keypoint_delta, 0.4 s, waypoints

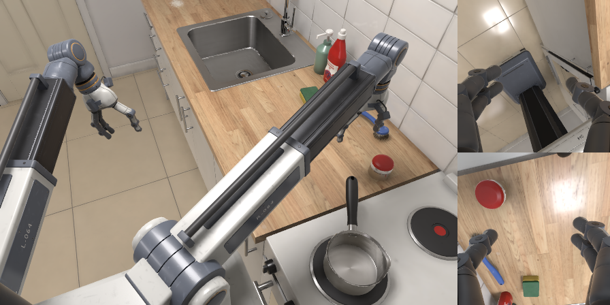R 328 668 653, 0 100 0, -97 0 -23, 95, tips 0 -56 147, 12 57 148, -12 57 148. L -330 676 688, 30 95 -9, 94 -31 -15, 80, tips 0 50 146, 12 -47 147, -12 -47 147. Camera 1755, -3 75 66, 100 4 0

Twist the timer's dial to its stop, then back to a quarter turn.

R630572478512500507490501495t500493498i500505498m500505498 L519519508531452451571499521t500501500i500498500m500498500
